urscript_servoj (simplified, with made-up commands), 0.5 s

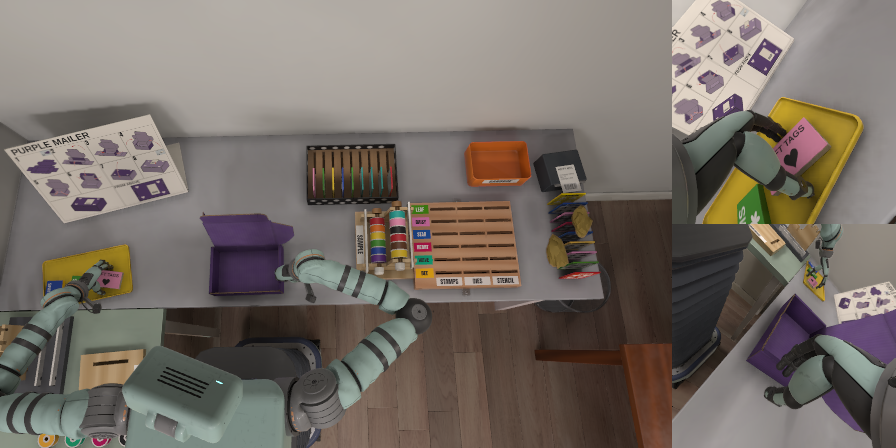R joints 54 65 -49 127 106 -80 10, 378 -142 908, -2 -15 -99, 15 98 -16, 26, tips 13 20 104, 17 59 105, 3 58 105. L joints -12 85 -7 110 71 -36 31, 399 460 816, 0 0 -100, -99 12 0, 70, tips 12 2 104, 18 -80 105, 3 -80 106. Torso joints 231. Base. Camera 177 -280 2206, 27 0 -96, -2 -100 -1
right: servoj([0.9490, 1.1319, -0.8488, 2.2150, 1.8469, -1.3949, 0.1685])
right: rq_move(172)
right: set_thumb([0.013, 0.020, 0.104])
right: set_index([0.017, 0.059, 0.105])
right: set_middle([0.003, 0.058, 0.105])
left: servoj([-0.2036, 1.4889, -0.1288, 1.9234, 1.2464, -0.6251, 0.5421])
left: rq_move(33)
left: set_thumb([0.012, 0.002, 0.104])
left: set_index([0.018, -0.080, 0.105])
left: set_middle([0.003, -0.080, 0.106])
set_torso([0.231])
set_base([0.000, 0.000, 0.0000])

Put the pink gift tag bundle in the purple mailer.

right: servoj([0.9496, 1.1312, -0.8491, 2.2137, 1.8477, -1.3954, 0.1682])
right: rq_move(171)
right: set_index([0.018, 0.059, 0.106])
left: servoj([-0.2008, 1.4860, -0.1327, 1.9196, 1.2480, -0.6240, 0.5368])
left: rq_move(88)
left: set_thumb([0.012, -0.009, 0.104])
left: set_index([0.018, -0.070, 0.105])
left: set_middle([0.003, -0.070, 0.105])
set_base([0.000, 0.000, 0.0001])
